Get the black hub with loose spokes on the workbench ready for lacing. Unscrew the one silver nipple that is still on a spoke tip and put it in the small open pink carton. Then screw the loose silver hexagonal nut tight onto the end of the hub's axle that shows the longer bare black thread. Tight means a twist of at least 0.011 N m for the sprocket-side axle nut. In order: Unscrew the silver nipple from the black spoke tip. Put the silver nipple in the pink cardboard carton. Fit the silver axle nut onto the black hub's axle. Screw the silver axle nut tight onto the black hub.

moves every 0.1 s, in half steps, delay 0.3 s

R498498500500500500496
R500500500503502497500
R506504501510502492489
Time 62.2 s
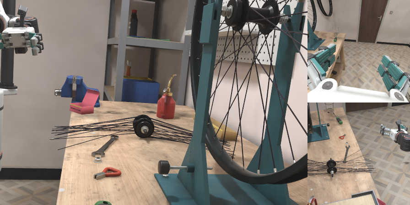C509 R398509483516526405402513487120e322408566

R512508503517504487500
R514510503522506483482
R516514504525508481500
R518516504525510479491
R520514504527510479500
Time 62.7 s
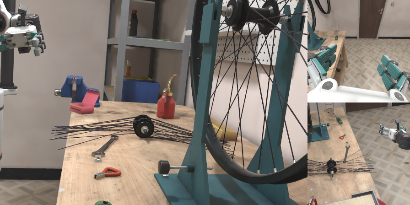C509 R401511483515534407403521492110e320408567

R520514504527510481491
R518514504527512481500
R520514502527512481492
R520514504527514481500
R520514504526514483492
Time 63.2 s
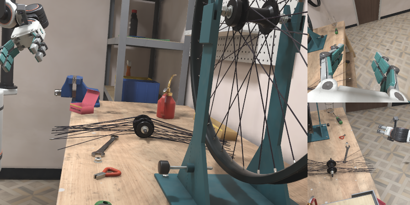C509 R406516484515553417408539509087e316408568

R520514504526516483500
R518514504526516485492
R520514504526516485500
R520514504526518485492
R518514504527520488500
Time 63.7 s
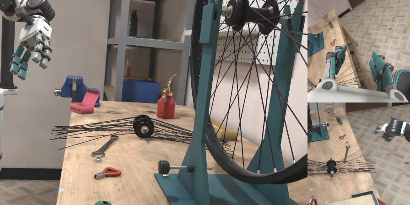C509 R412520485514569429418548531073e318408568

R520514504527520488492
R520514504525520489500
R518514504525520489492
R518512504525520491500
R520512504526522492492
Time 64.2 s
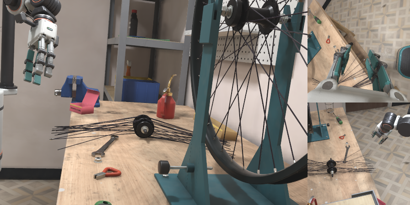C509 R419525486512585448434546559052e324408565

R520514504526522492500
R518514502526522494493
R518512504526522496500
R517512506523522497494
R516510504521522497500
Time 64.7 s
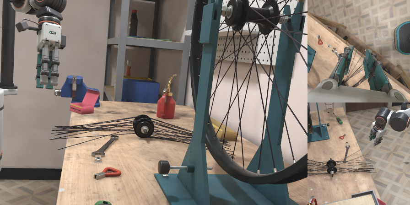C509 R425530487511594468452533581034e332408560

R514508503519518498500
R510506502515514499500
R508504502511510498500
R503502503506506499500
R500500502502502500497
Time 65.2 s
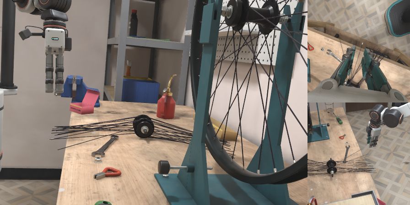C509 R430533488508599486470516594025e341410554

R498498500500500500497
hold
hold
hold
hold
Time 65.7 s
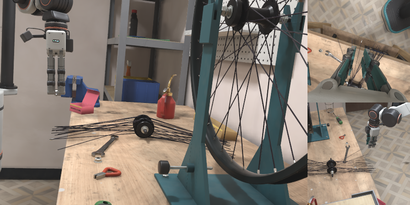C509 R431534489508599490474512596022e343411552

hold
R496496501
hold
hold
R498496500
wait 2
R498502502
R498514502e503518497
R498530500e502536498
R498544500e505544497
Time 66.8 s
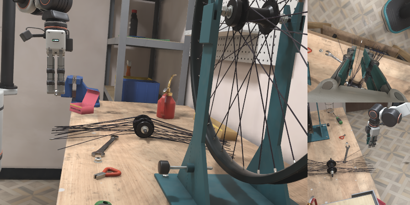C509 R431534489508599490474512596022e343410552

R498548500e508542494
R498540502e505540495
R498536502e500540498
R496536501e502540498
R498536500e503540497
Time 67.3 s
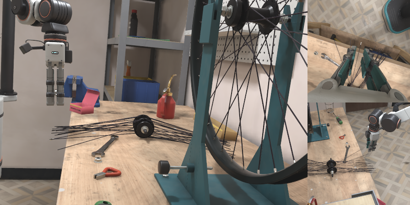C509 R431544489508599490474512596022e344419551

R498534500e502540498
R498526500e496538501
Re495524503
hold
hold
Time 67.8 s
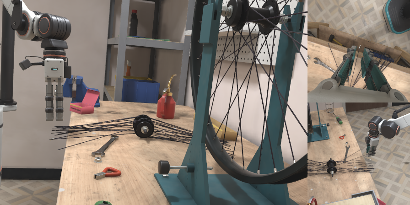C509 R431555489508599490474512596022e344430551

hold
hold
R498504498508498502500
R501508496518496504500
R504512493525494508500
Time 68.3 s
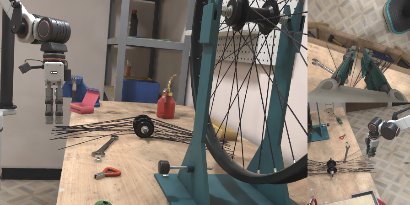C509 R431556489508599490474512596022e343433552

R504516491530494511500
R505518489532492511500
R503516488533492509500
R502516490533492509500
R502516490533492509500
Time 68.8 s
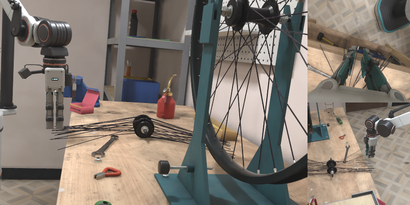C509 R432559487503600508470493595022e350436544

R504514493529494507500
R504510493523496505500
R501506496520496504500
R500504498514496503500
R498502498506498501500
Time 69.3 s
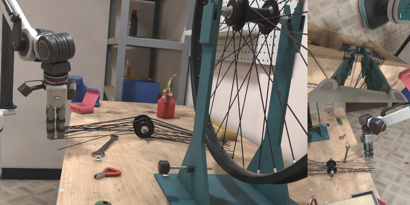C509 R433564484493592537465462586022e363445529

R498500500502500500500
hold
hold
hold
hold
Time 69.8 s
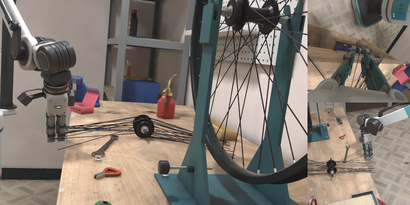C509 R433566483490588547464453580022e367450523

R500496502
hold
R500498502
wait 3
R496508507500500502491
R493520513497500503500
R493522515497500503500
R495518513
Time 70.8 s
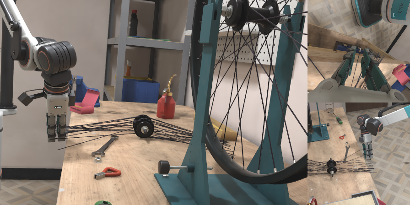C509 R434566484490588547464453581022e367450523

R496508507
hold
hold
hold
R500498500500500500487
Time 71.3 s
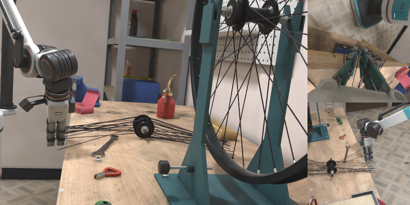C509 R433571487488588546465453581013e369451523

hold
hold
hold
hold
hold
R498498502489502495500
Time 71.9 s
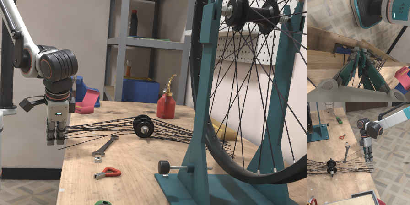C509 R433571487487588546466453581005e369451523

R498496502465508490500
R497496503440514482500
R497496505421518476500
R497498505412520474500
R497498505408520473500
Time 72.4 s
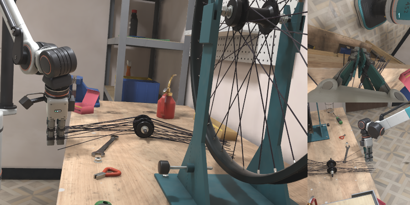C509 R433571486490591540466459585005e365447528

R499498504419516476500
R500498502439512480500
R500496500462508487510
R498496502485504495507
hold
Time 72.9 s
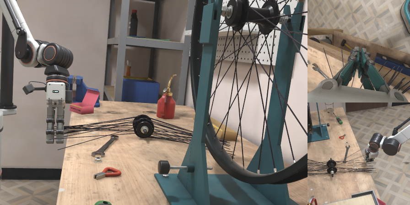C509 R432571488511593465482537591005e352436550

R496498499500500500500
R498498500515496505500
R498498498542490514500
R497498495567486519500
R499498496583482523500
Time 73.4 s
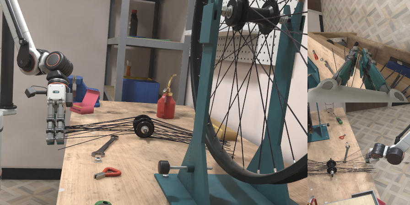C509 R432571488516581443490559580013e355436552

R501496496589480524500
R501496496589480524500
R499498496575482521500
R498498498556488515500
R498496502535492510487
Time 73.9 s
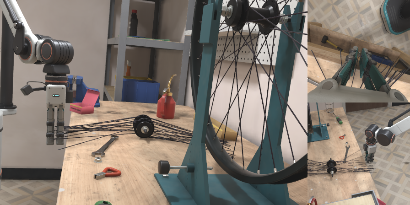C509 R432571487502600504471497596013e357439540

hold
hold
hold
hold
hold
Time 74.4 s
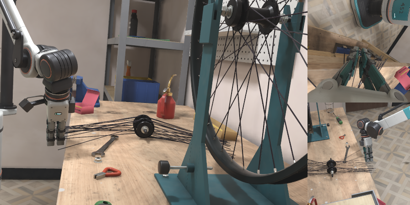C509 R433571486488588546465453581005e369451523

R498498500488504497500
R498498502465508490500
R497496505440512482500
R497496505421518476500
R497498505412520474500
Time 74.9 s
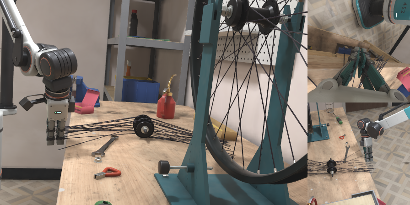C509 R433571486490591540467459585005e368450524

R497498505408520473500
R499498504419516476500
R502496502439512480500
R500496500462508487510
R498498502483502494507
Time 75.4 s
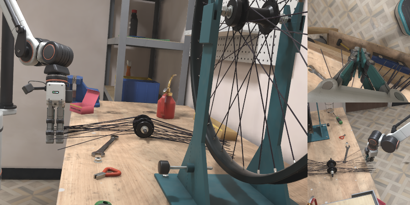C509 R432571488511593465482537591005e352436548

hold
hold
R498498500516498504500
R498498498544492512500
R497498495567486521500
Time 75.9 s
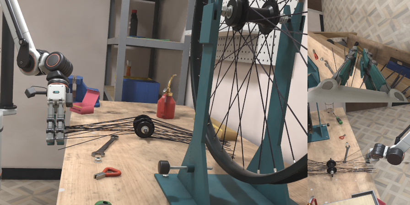C509 R432571488516580443489559580016e356436552

R499496496581482524500
R501496496589480524500
R501496496591480525500
R499498496577482522500
R499498496556486515500
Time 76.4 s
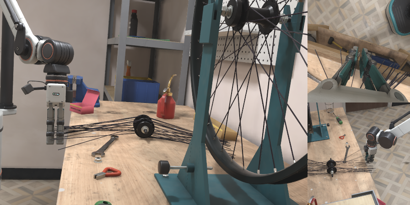C509 R432572487506599486476515596013e354437545

R498496500533492509487
R498496502513498505500
R497498503504500501500
hold
R500498500486502497500
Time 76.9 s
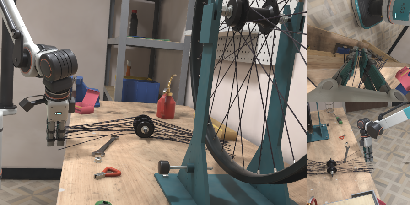C509 R433571486488589545465454582012e368450524

R500498500463508490500
R497496505440514482500
R497496505421518476500
R497498505412520474500
R497498505410520473500
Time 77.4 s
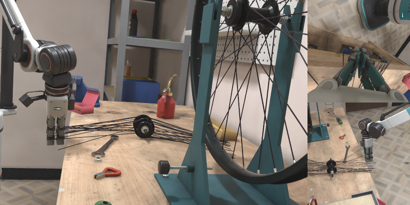C509 R433571486494595530467470590005e365447528

R499498504419516476500
R500498502437512480500
R500496502462508487510
R500496502485502495507
hold
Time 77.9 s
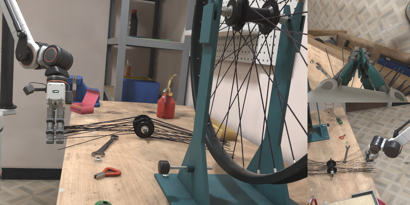C509 R432571488514588454485548586005e352436550

R496498499500500500500
hold
hold
R498498500516498504500
R498498498542492512500
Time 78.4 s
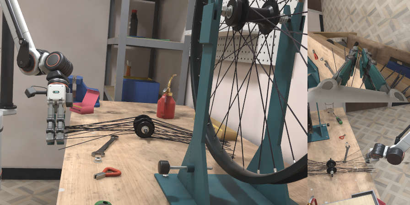C509 R432571488516581443489559580013e355436552

R497498495567486519500
R499496496583480525500
R501496496589478524500
R501498496589480524500
R499498496577484522500
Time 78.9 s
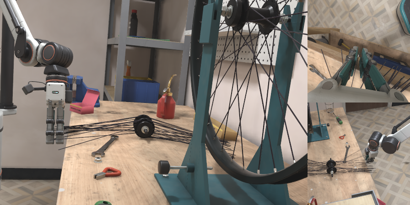C509 R432572487509597478478523595013e352436549

R500496498556488517500
R498496500533492509500
R498498502514496503500
hold
hold
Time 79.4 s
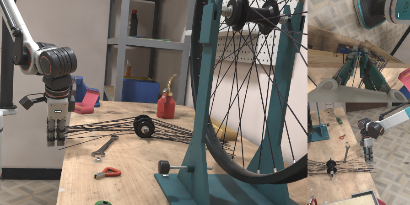C509 R433571486490591541466458584013e367449526

hold
hold
R498498500500500500487
hold
hold
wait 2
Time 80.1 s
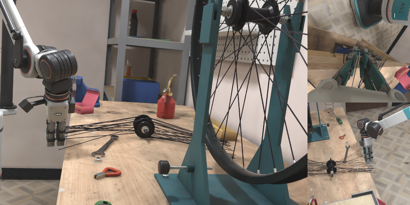C509 R433571487488588546465453581013e369451523

hold
R500496502496502499500
R498496502477506493500
R497496503452510487500
R496496507429514480500
R497496505414518474500
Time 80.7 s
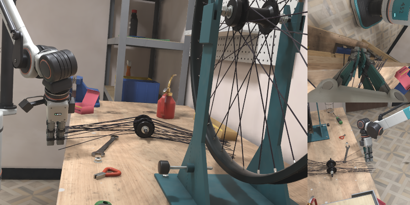C509 R433572486488588546466453581005e369451523

R497498505410520473500
R497498503412520474500
R498496502427514477500
R500496502451510483510
R500498502474506490507
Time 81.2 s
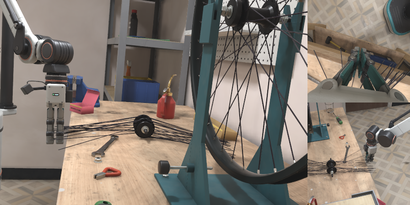C509 R432572487508598481477520595005e353436546

R498498502
hold
R496496499506498501500
R500498498529494509500
R500498498556488517500
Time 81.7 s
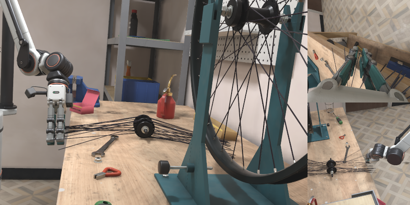C509 R432571488516580443490559580013e356436552

R501498496575484523500
R501496496586480526500
R501496496591480525500
R499496496585482523500
R499496496565484519500
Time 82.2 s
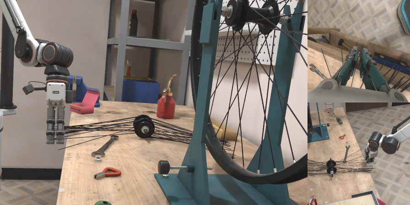C509 R432572488509597477478524595013e353436547

R498498498544488512487
R498498502525494506500
hold
hold
R500498502496502499500
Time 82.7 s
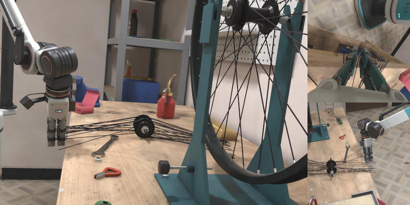C509 R433571486489590543465456583013e368450525

R500498502475506494500
R497496503452510487500
R497496505431516478500
R497496503415520475500
R497496505408520473500
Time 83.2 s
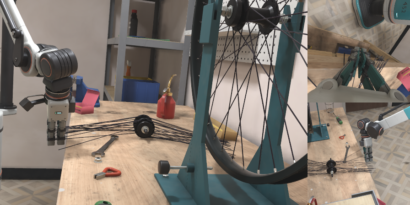C509 R433572486490591540466459585005e367448526

R497498505412518474500
R497496503427514477500
R500496502448510484510
R500496500474506490507
hold
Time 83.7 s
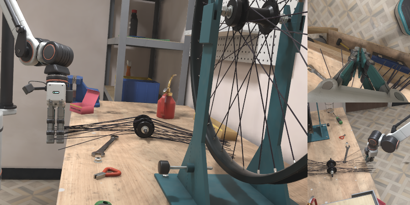C509 R432571488512593465482537591005e352436549

hold
R496498499503498503500
R498500500528494511500
R498500498556488517500
R497498495575484521500
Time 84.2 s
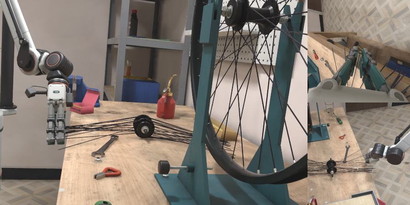C509 R433571488516581443490559580013e355436552

R499496496587480524500
R501496496589480524500
R501496494585482523500
R501496496567484519500
R498496498546488513487
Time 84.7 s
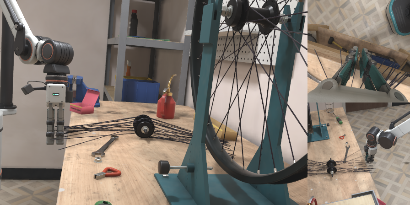C509 R432572488507599486476516596013e355438543

R498496502523494507500
R498498502
R497498503502500500500
R498498502496502499500
R500498500475506492500
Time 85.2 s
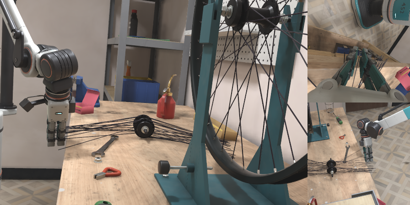C509 R433571486487588545465453581009e369451523

R498496502452510485500
R497496505431516478500
R497496505415520475500
R497498505410520473500
R497498503412518474500
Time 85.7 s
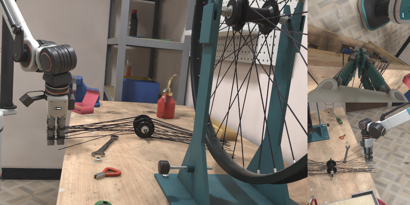C509 R433571487494595530467470589005e364445530

R500496502427514477500
R500496502449510482510
R500498502474506490507
hold
R496496499
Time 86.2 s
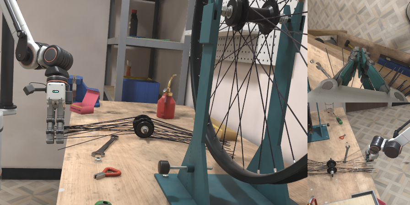C509 R432571488514587453485548586005e353436551

R496496499505498503500
R498498498528494511500
R498500498556488517500
R497498495575484521500
R499496496585482523500
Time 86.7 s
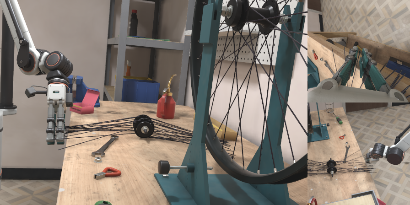C509 R432571488516582444489557581013e355436552

R501496496589480524500
R501496496587480524500
R499498496567484519500
R498498498544490512500
R498496502523496507500
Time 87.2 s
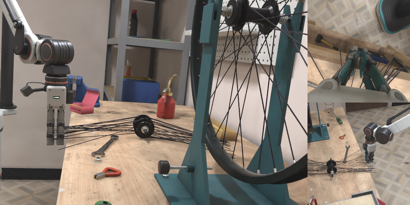C509 R433571487500599511470489595013e359441538

hold
hold
hold
hold
hold
